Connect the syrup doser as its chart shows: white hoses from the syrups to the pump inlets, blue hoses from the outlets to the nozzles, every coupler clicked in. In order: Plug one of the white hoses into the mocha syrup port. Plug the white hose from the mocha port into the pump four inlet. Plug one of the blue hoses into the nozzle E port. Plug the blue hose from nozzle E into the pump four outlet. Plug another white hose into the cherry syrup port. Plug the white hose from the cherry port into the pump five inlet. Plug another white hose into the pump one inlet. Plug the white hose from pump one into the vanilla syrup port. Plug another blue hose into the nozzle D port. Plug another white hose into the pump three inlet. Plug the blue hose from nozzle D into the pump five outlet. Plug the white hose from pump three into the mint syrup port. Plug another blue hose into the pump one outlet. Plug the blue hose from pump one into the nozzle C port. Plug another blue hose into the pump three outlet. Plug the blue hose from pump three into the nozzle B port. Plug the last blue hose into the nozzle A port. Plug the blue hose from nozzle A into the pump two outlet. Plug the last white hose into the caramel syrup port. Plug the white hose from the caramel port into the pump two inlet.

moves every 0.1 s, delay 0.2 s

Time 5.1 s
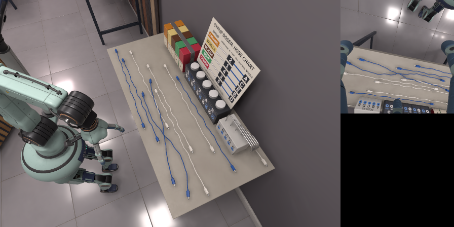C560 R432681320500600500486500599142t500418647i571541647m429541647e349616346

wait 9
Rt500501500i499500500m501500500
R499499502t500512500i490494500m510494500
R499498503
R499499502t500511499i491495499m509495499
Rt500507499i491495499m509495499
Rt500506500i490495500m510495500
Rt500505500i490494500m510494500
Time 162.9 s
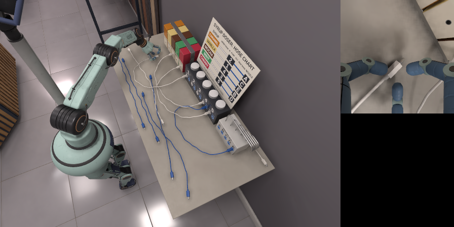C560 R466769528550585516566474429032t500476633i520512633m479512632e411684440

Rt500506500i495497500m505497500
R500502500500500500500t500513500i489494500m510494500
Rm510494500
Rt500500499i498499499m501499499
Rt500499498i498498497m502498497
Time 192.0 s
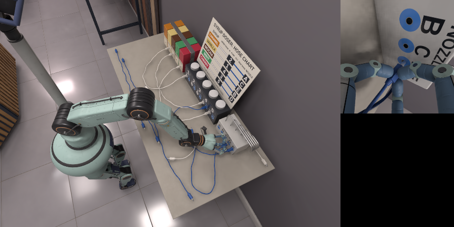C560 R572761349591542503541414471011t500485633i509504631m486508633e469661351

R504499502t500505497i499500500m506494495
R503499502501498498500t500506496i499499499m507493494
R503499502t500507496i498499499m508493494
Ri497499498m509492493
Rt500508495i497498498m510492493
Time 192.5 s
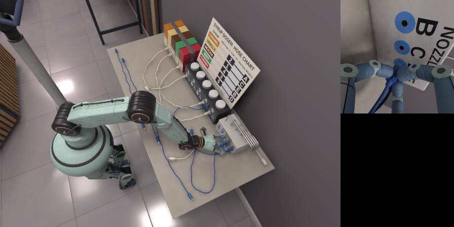C560 R573760350593537510538412470010t500484633i507504629m486508633e470663349

Rm510491492
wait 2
R503499502
R504499502
hold
R503500502
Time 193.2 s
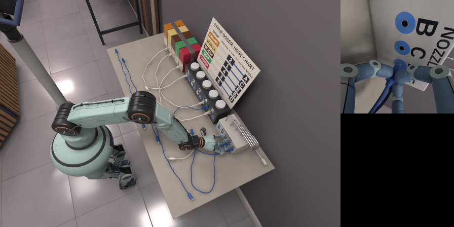C560 R573760350593537510538412470008t500485633i504502627m486509632e470663348

hold
hold
R501499501t500505497m506495496
R500499500t500501500m501499500
Rt500498500i502501500m498501500
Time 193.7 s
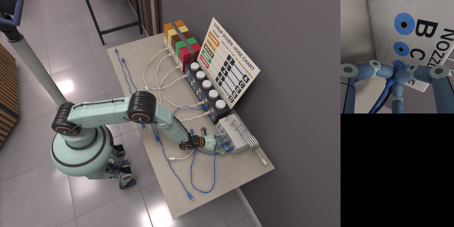C560 R574760350593536510538412470008t500485633i504502627m486509633e470664349

R498500499t500497500i503502500
R495501496499498499500
R492503493499496499500t500499500m499501500
R492503493499496499500i505503502m500499500
R494502495500497499500t500506500i503502506m504497500
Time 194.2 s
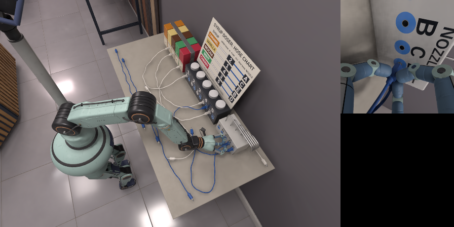C560 R572760349593536511537412472013t500482633i507504627m485510633e470663348

R497501498500498499500
Rt500506500m504497500
R501500500t500502499i499500500m502499499
R502499501t500505496i493496495m507496495
R503498502t500502499i497499499m502499499
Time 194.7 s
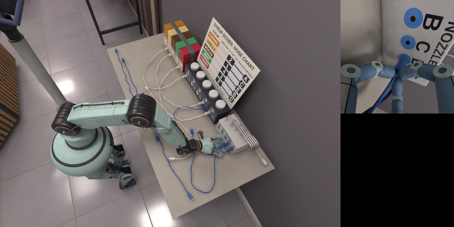C560 R570761348593535515537411474009t500488633i510506633m488507633e470664345

R504498503t500503499i496498498m504498498
R507499505t500503498i496497497m505497497
R509499506t500504497i496497497
R511499506t500505497i495497497m507497496
R513499506m507497496
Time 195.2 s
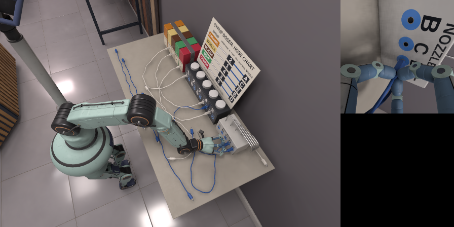C560 R571761349593535515537411474006t500488632i508505631m489506632e470664345

R513499507t500507498i494497497m508496496
R510498506t500507497i493496496m509496495
R511499505t500508497m510495495
R511501504i492496495m510495494
R511502503t500509496i491495494m511495493
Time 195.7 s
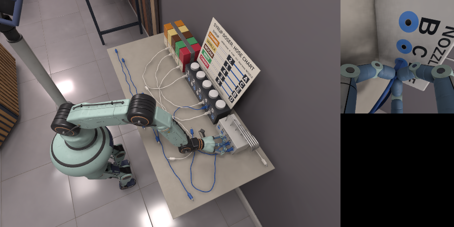C560 R572761349593535514538411473007t500488631i508504630m489506631e470665346

R510502502m512494493
R505501501
R500500499t500510495i489494493m513493492
R496500498t500511494i489493492m514493491
R494500497i488493490m514492489
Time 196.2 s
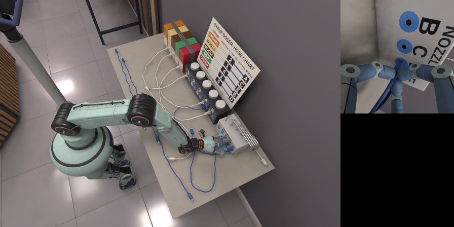C560 R572761349593535515537411474006t500488631i508505631m489506631e470665346

R495500497t500509494i492495494m512493491
Rt500507496i495497497m509494493
Rt500505497i497498499m507495495
Rt500504498i498499500m505496496
Ri499499500m504496497
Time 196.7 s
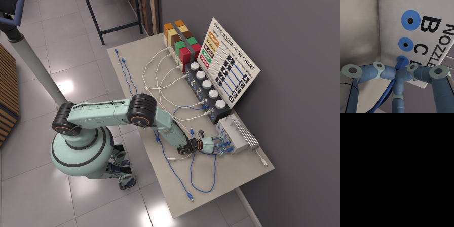C560 R571761348593534515537411474002t500490632i505503629m491507633e470664345

Rt500499499i503502501m500498498
R499499500t500491501i510506502m494502499
R495494502t500487500i515509502m489505499
R489489504t500488501m488506501
R480485502500501500500t500493499m492504501
R473484499501503500500i504502501
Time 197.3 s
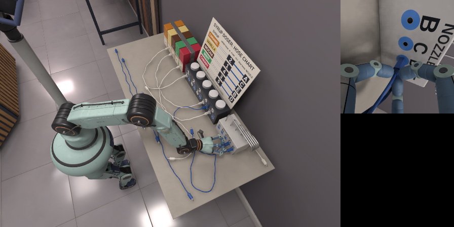C560 R570760349593534515537411474016t500483633i513507632m487508632e469663345

R472487496504509501500
R476492494507514502500
R481495495508517501500
R485498497508518501500
R487499498507518501500
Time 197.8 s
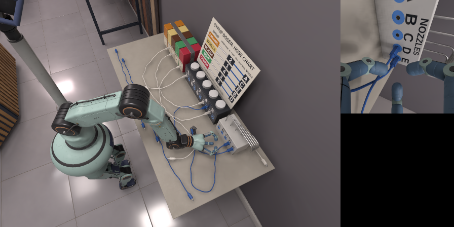C560 R557753347593535505535413464032t500476632i521512633m479512633e464651348

R488499498507518500500
R489499498506518499500
R489499499506519499500
R489499499506519499500
R489500499506519499500
